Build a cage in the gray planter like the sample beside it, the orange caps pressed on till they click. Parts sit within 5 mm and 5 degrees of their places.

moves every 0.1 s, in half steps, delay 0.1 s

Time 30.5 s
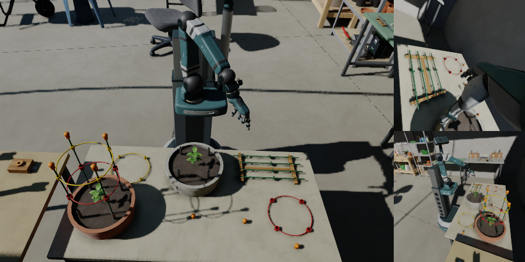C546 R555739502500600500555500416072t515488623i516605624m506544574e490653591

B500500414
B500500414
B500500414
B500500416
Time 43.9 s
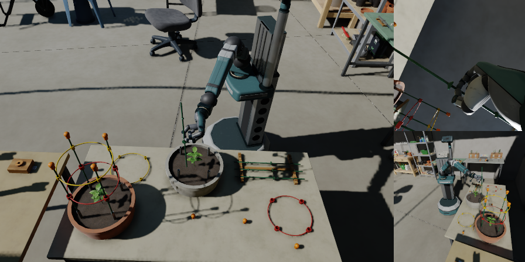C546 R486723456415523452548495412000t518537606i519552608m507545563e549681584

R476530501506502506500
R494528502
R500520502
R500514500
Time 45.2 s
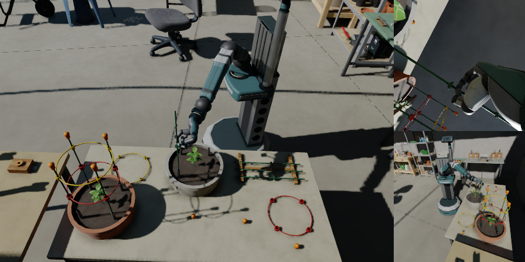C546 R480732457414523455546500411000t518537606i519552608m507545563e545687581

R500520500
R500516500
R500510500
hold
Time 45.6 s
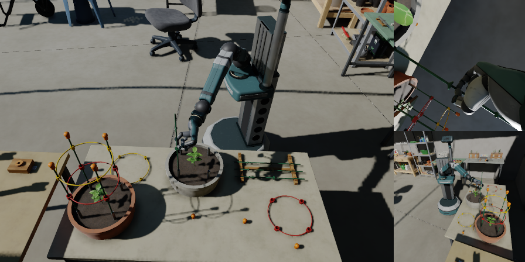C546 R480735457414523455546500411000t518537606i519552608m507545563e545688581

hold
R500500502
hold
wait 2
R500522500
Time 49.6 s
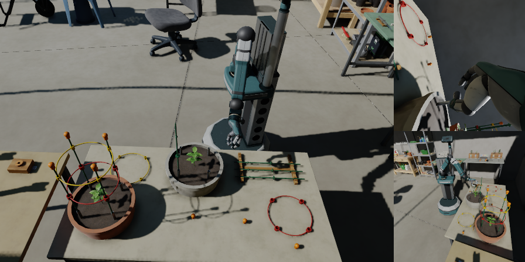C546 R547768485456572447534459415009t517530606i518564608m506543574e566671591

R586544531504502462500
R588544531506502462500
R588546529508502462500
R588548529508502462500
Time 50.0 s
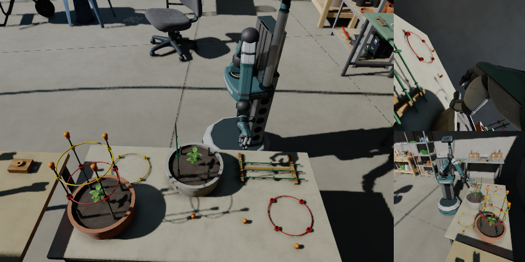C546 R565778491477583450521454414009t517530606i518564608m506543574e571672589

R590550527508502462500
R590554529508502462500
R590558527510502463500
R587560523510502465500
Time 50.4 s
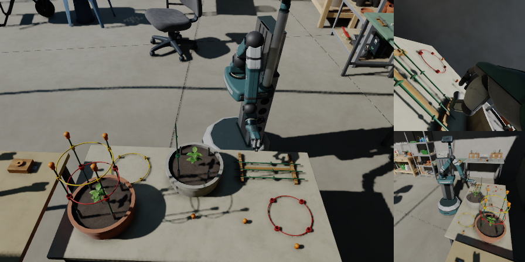C546 R583788497499589455507455411009t517530606i518564608m506543574e577675585

R577562512510502471500
R560560505507500478500
R536540500503500488500
R516516501
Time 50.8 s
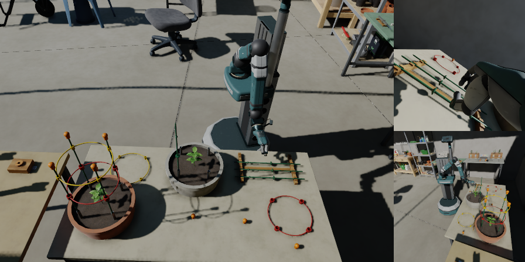C546 R599801500517590460497460408009t517530606i518564608m506543574e583683578

R504502500
hold
R500500500
hold
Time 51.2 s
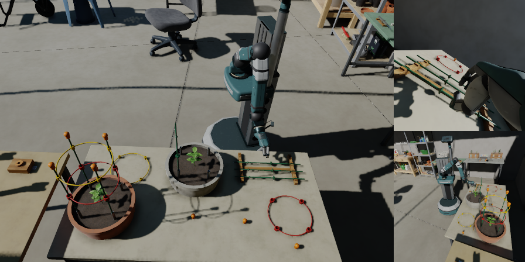C546 R601803500519590461496461408009t517530606i518564608m506543574e584685577

hold
hold
R504520492502500500500
R509540483
R511548479
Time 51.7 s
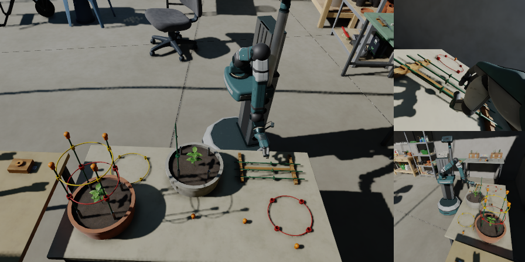C546 R602806499519590461496461408009t517530606i518564608m506543574e584686576

R509540483500498500500
R509534487
R507528488
R504518492
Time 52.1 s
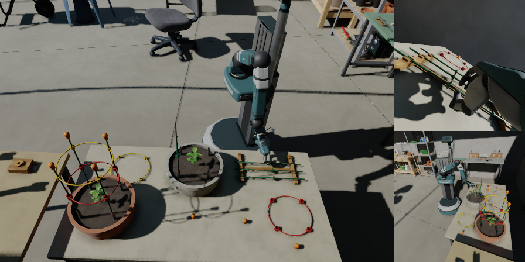C546 R604814495519590462497462408009t517530606i518564608m506543574e586694571

hold
hold
Rt500505500i500495500
hold
Ri500495500
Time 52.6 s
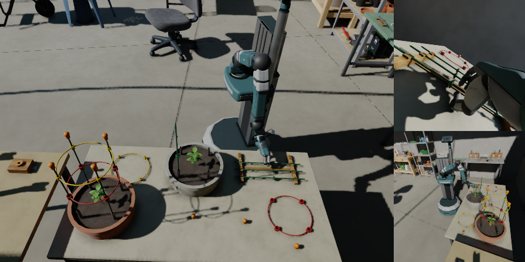C546 R604815495520590462497462408008t517530606i518563608m506543574e586696570

Ri501495500
Ri501495500
Rt501501500i501494500
Rt500502500i500494499
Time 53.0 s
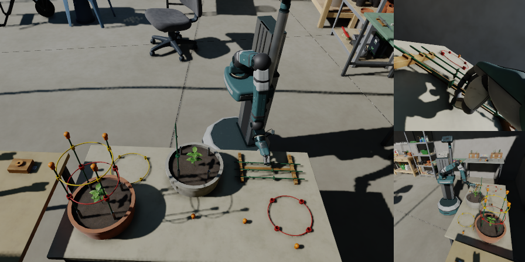C546 R604815495520590462497462408001t517535606i519557608m506543574e586696570

Rt500503500i500500499
Rt500503500i500501499
R500500502t500503500
Rt500499499i500497499
Rt500501498i501494498m500500498
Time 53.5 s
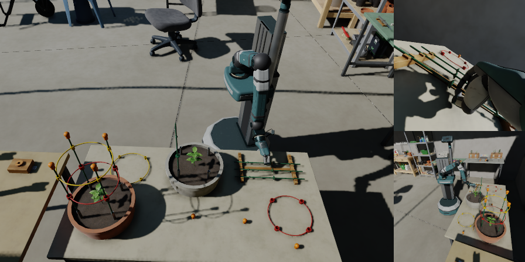C546 R604815495520590462497462408000t518538607i519556608m506544574e586696570

Rt500503497i501492496m500500497
Rt501504498i501494497m500500497
R500498502i501494497m500500497
R500488502m500500497
R500474502t500504499m500500497
R500458502m500500497
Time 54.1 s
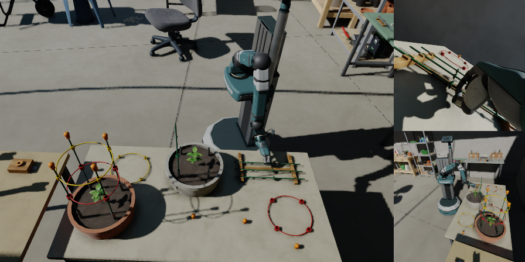C546 R604814495520590462497462408000t518538605i519553608m506544569e586696570

R500446500t500505498m500500497
R500442500m500500497
R500444500
R500464500m500501497
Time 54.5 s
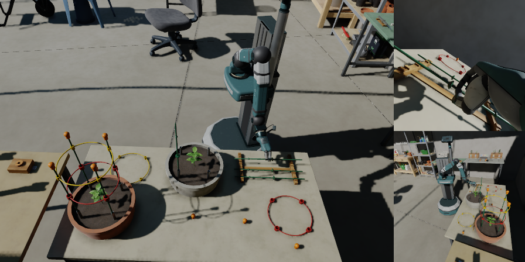C546 R604805495520590462497461408000t518538606i519553608m506544566e585688575

hold
hold
hold
R488462495496498506500
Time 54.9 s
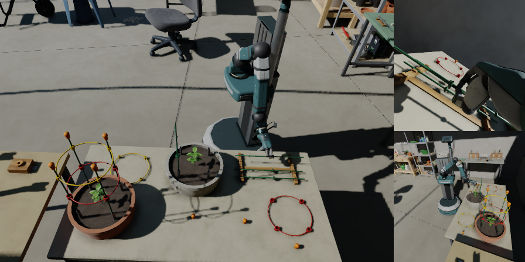C546 R604800495520590462497462408000t518538606i519553608m506545563e585684578

R473424487495498512500
R455404480491496521500
R443408475490494529500
R434412469488494535500
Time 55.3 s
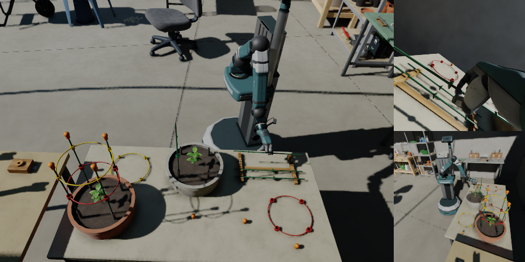C546 R599788492513590459502458409000t518538606i519553608m506545563e582677584

R430414468488494537500
R428420466488494539500
R426424466488494539500
R426428466490494539500
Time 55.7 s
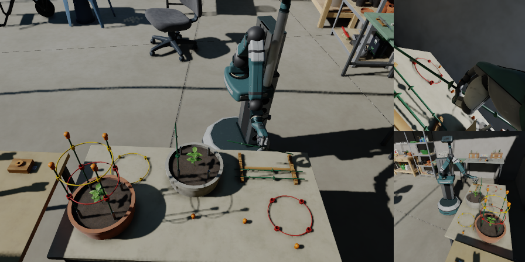C546 R584771486492587452518454413000t518538606i519553608m506545563e577670591

R426432466490496539500
R426432466490496541500
R426436466492496540500
R426436468492496540500
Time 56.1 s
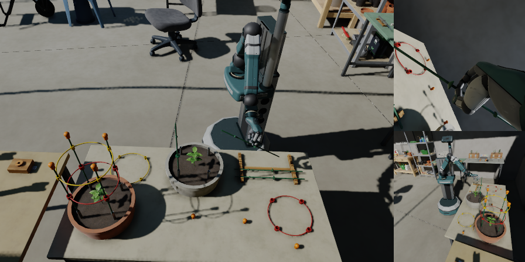C546 R569757478471579445534455417000t518538606i519553608m506545563e573667595

R426440466494496540500
R428442466494498540500
R426442466494498540500
R428444468496498540500
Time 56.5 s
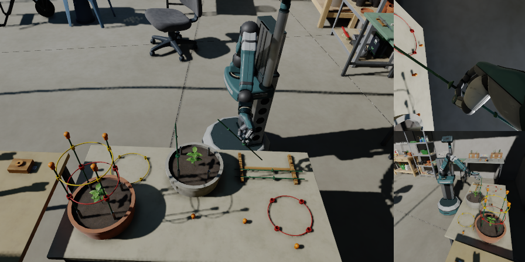C546 R553743471452565441548463420000t518538606i519553608m506545563e569666596

R428446468496498540500
R428450468496498540500
R428452468496500540500
R428458468498500540500
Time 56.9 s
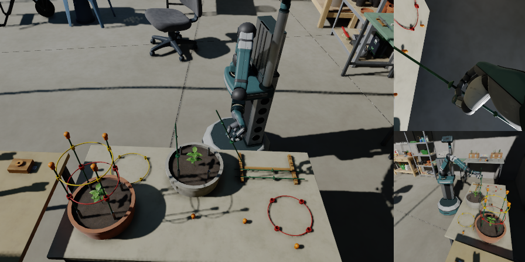C546 R538732464436548439558477422000t518538606i519553608m506545563e566668595

R428462468498500540500
R430478468500500540500
R436494471500500536500
R459516482499500524500
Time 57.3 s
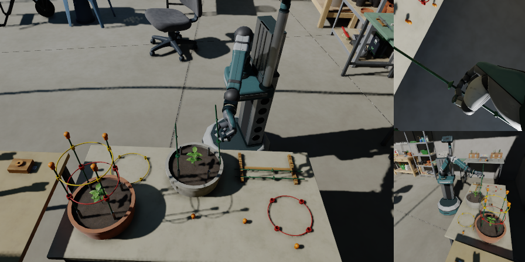C546 R523724458426528439562494422000t518538606i519553608m506545563e562672590

R482528493
R496528500500500502500
R498522502500500500500
R500514502
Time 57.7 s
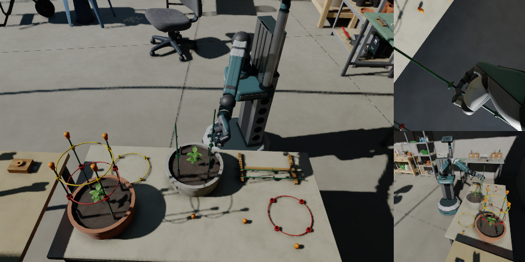C546 R518728455423519439562501421000t518538606i519553608m506545563e559676586

R500508500
hold
hold
hold
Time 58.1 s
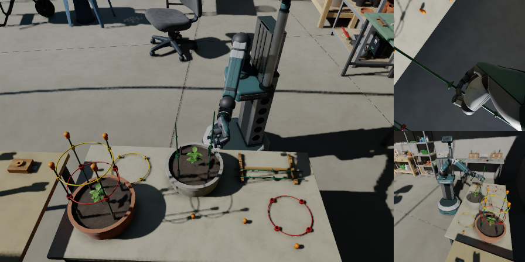C546 R518730455423519439562501421000t518538606i519553608m506545563e559676586

hold
hold
R502504502
R502508502502500498500
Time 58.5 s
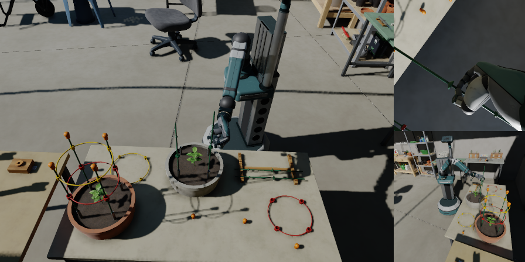C546 R518730455423519439562501421000t518538606i519553608m506545563e559676586

R500512502
R500512500
R500516500
R500520500
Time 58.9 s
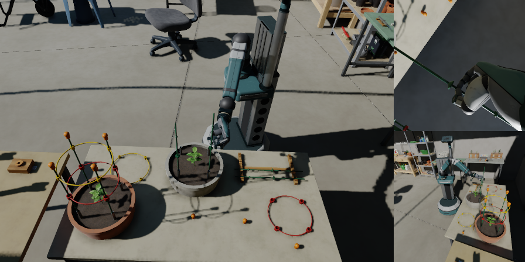C546 R518732455423521440562501421000t518538606i519553608m506545563e559677585

R500518502
R500510502
R500504502
R500502500
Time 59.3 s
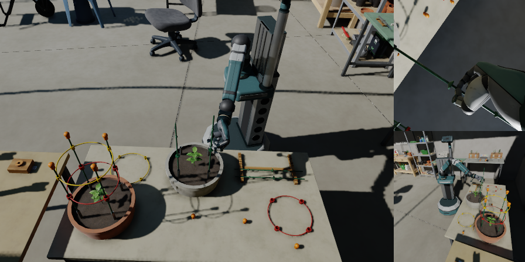C546 R518736455423520440562501421000t518538606i519553608m506545563e559678584

hold
R500500500
hold
hold
R500524502
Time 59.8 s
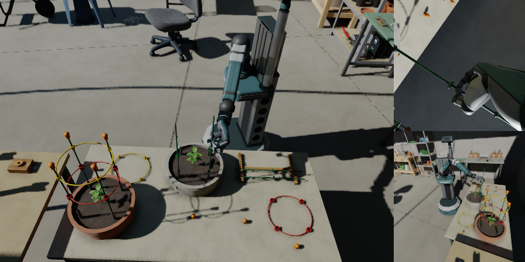C546 R518736455423520440562501421000t518538606i519553608m506545563e559678584

R500548502
R500560500
R500554500t501504498i501496498
R500534502t500501499i500499499
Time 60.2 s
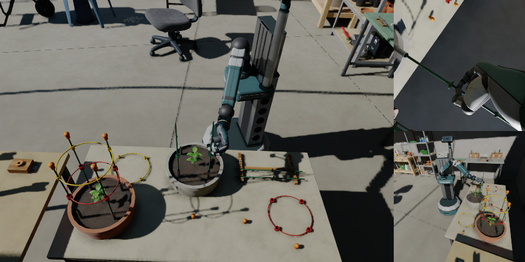C546 R518745455423521440562501421000t518538606i519553608m506545563e558681581

Rt500499500i500501500
Rt500496500i500503500
R500498500t500495500i500505500
Rt499490500i498513500m500499505
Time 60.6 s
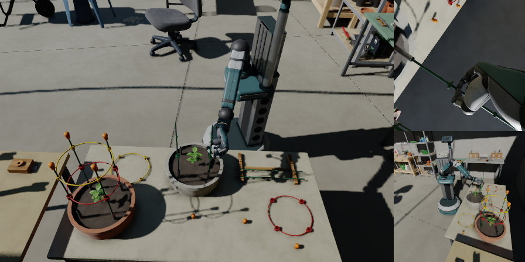C546 R518748456423520440562501421000t518536606i519555608m506545563e558683580

Rt499492502m500498507
Rt500495501m500498508
Rm500500506
Rm500501504
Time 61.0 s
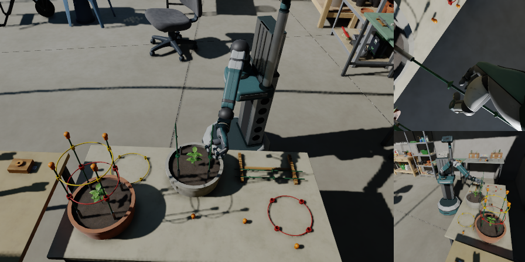C546 R518748455423520440562501421012t517528607i517566608m506542570e558683580

Rm500501503
hold
hold
R521494517500498500500
R542490536500496498500
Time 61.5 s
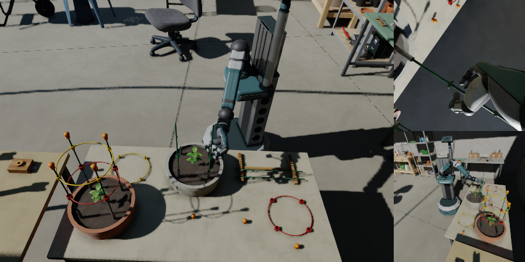C546 R518748455423520440562501421013t518527607i517567608m506543574e558683580

R557486547500494496500
R558492545502494492500t500501500i500499500
R566506541503494482500t500503499i501497499m500500499
R572518536504496470500t500501500i500499500m500500501
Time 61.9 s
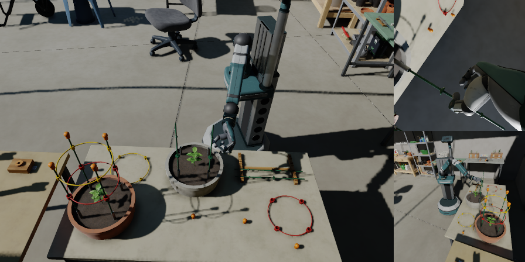C546 R528746463426523437565499424013t518527607i517567608m506543574e562676585

R568526530506498462500t500502499i500498499m500500499
R563530525508500462500t500504499i500496499m500500497
R559534521510502461500t500500499i500499500m500501500
R559534519510504461500t500501499i501497499m500500499
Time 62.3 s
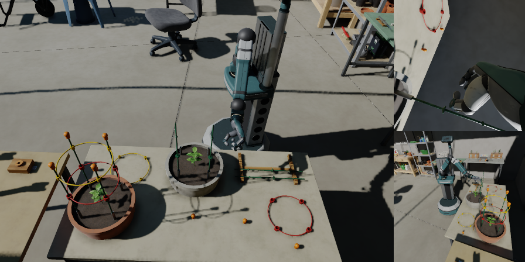C546 R542752470434541437564486424009t518530606i518564607m506543573e566672589

R557532517510504461500t500498501i500501501m500500502
R557534517510506461500t500499501m500500502
R555534517512506461500
R555536517512506463500
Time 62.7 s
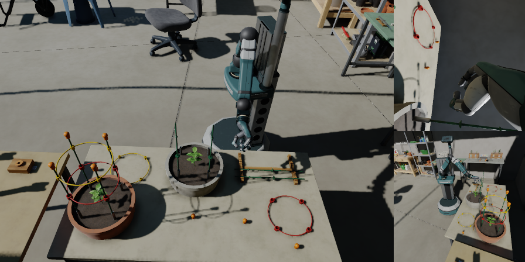C546 R554759473447562442556475421008t518530606i518563608m506543573e569671590

R555536515512508463500
R555538515512508463500
R555538513514510463500
R555540513514510465500
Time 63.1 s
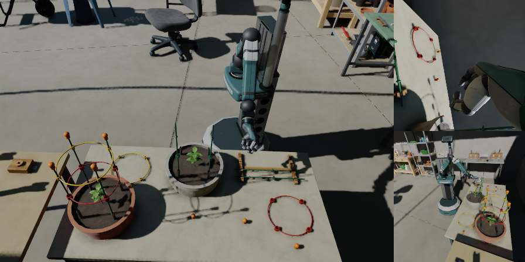C546 R566768477462578451544468416009t518530606i518564608m506544574e572672589

R555540513514512465500
R555542515514512465500
R555542513514514465500
R555544513514514467500
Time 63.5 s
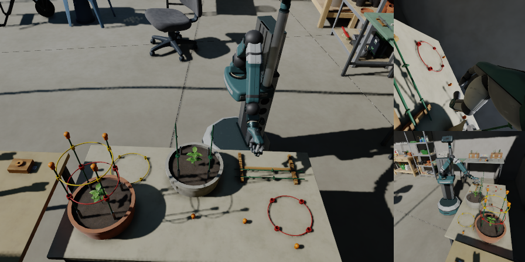C546 R577777480480590461529468410009t518530606i518564608m506544574e575674586

R555548513516514467500
R557550513516516469500
R557556511518516469500
R557560511516516471500
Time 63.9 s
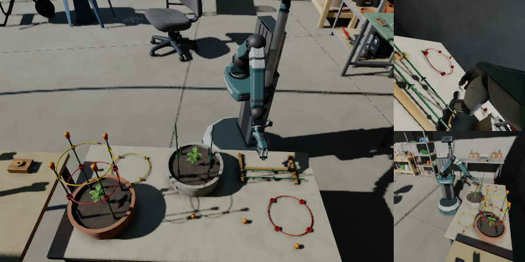C546 R589787483498596473512473404009t518530606i518564608m506544574e579678583

R552566507515516475500
R544566504513512479500
R526544501507508488500
R512518501
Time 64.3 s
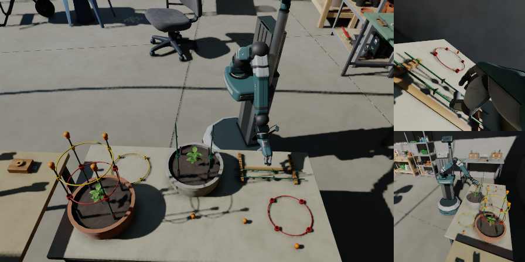C546 R600800484514598483497483402009t518530606i518564608m506544574e583685577

hold
hold
R500500500
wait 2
R502522498
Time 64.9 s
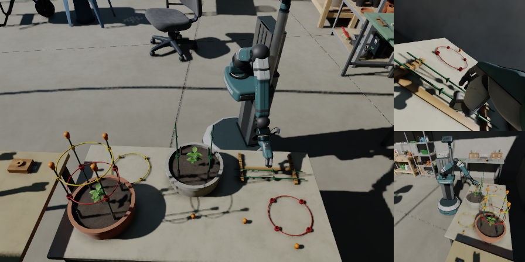C546 R601802485516597483495484401009t518530606i518564608m506544574e584687576

R506544494500498500500
R508552492
R508546494
R506538496
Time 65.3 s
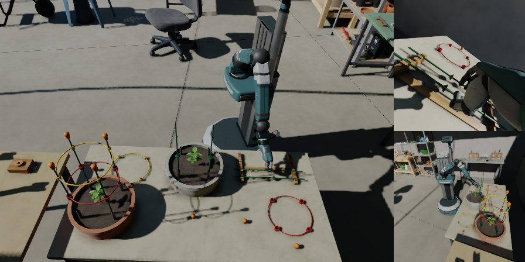C546 R602809483516597484496484401009t518530606i518564608m506544574e584692572

R504532496500498500500
R502518496
hold
hold
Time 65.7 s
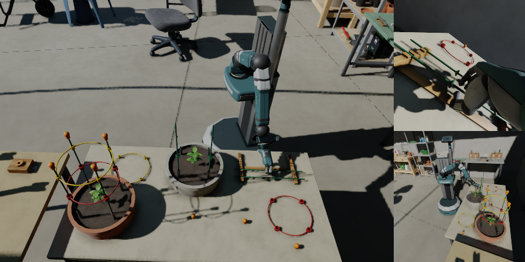C546 R603816483515597484497484401009t518530606i518564608m506544574e585697569

Rt500505500i500495500
R500498500500500500500
Ri501495500
Ri501495500
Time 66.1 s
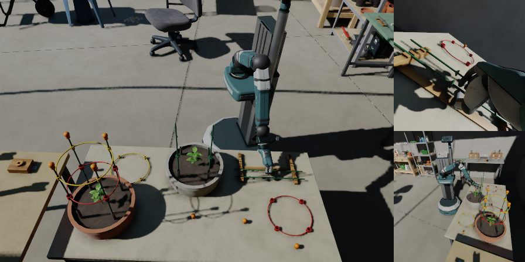C546 R603815482516597484497484401003t518534606i518560608m506544574e585697569

Rt500501500i501495500
Rt500501500i500495500
Rt500502500i500495499
Rt500503500i500495499
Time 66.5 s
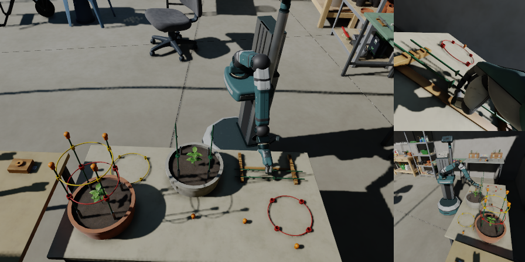C546 R603815482516597484497484401000t518535606i519555608m506544574e585697569

Rt500503500i500500499
R500500502t500500499i500498499m500500499
Rt501502498i501496498m500500498
Rt500504497i501494497m500500497
Rm500500497
R500488502t500505498i501494497m500500497
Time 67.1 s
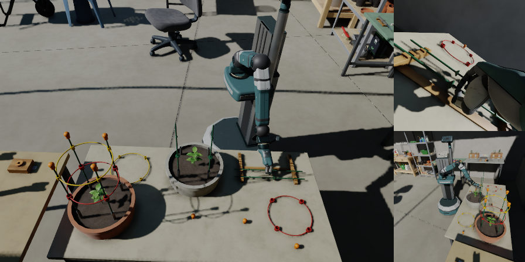C546 R603815482516597484497484401000t518537606i519553608m507544573e585697569

R500474502m500500497
R500458500i501494497m500500497
R500448500m500500497
R500440500m500500497
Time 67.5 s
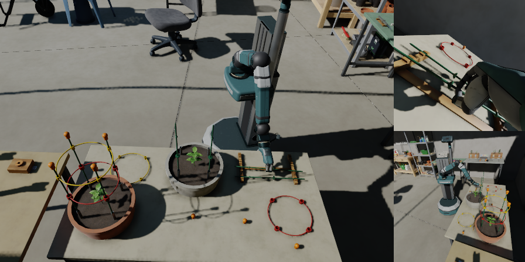C546 R604811483516597484497484401000t518537606i519552608m507544569e585694571

R500442500m500500497
R500464500
R500486500m500500497
hold
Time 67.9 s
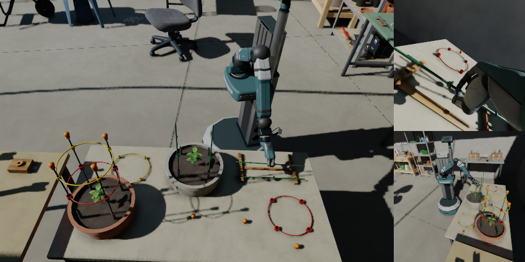C546 R603801482516597484497484401000t518537606i519552608m507544566e584687575

hold
R480468507498498506500m500501499
R459438514497494512500
R435420522493490520500
